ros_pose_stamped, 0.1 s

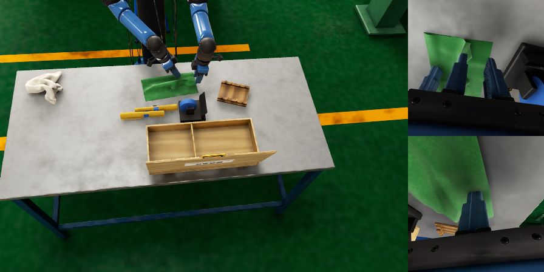R 408 83 880, 19 47 -86, -98 0 -21, 0. L 489 171 942, 0 -14 -99, 100 0 0, 28. Base. Camera 1534 -88 2312, -46 15 -88, 18 98 8
right_pose: {position: {x: 0.4078, y: 0.0834, z: 0.8799}, orientation: {x: -0.700, y: 0.664, z: 0.097, w: 0.246}}
right_gripper: {position: 0.0000}
left_pose: {position: {x: 0.4888, y: 0.1708, z: 0.9422}, orientation: {x: 0.706, y: 0.704, z: -0.050, w: 0.052}}
left_gripper: {position: 0.0282}
base: {forward: 0.0000, left: 0.0000, turn_left: 0.000}

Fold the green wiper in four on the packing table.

right_pose: {position: {x: 0.4065, y: 0.0832, z: 0.8757}, orientation: {x: -0.700, y: 0.664, z: 0.098, w: 0.243}}
right_gripper: {position: 0.0004}
left_pose: {position: {x: 0.4844, y: 0.1663, z: 0.9324}, orientation: {x: 0.707, y: 0.705, z: -0.038, w: 0.039}}
base: {forward: 0.0000, left: 0.0001, turn_left: 0.000}
